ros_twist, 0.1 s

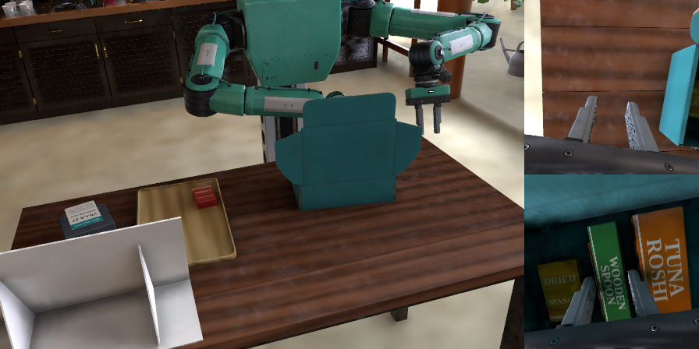R 599 14 41, 21 -1 -98, -10 -100 -1, 40. L 590 273 148, 34 -3 -94, -10 -100 0, 35. Base. Camera 1793 -384 749, -87 13 -48, 18 98 -7

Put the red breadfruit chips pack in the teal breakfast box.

right_twist: {linear: {x: 0.000, y: -0.005, z: -0.002}, angular: {x: 0.00, y: 0.00, z: 0.00}}
right_gripper: {position: 0.040}
left_twist: {linear: {x: 0.000, y: 0.000, z: 0.000}, angular: {x: 0.00, y: 0.00, z: 0.00}}
left_gripper: {position: 0.035}
cmd_vel: {linear: {x: 0.000, y: 0.000}, angular: {z: 0.00}}
